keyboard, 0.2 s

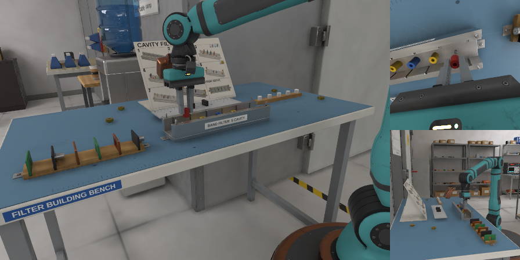R -35 216 746, 0 100 0, -88 0 -48, 18. Camera 295, -1 36 93, 100 4 0

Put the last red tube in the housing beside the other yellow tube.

> a1 f12 s2 x18
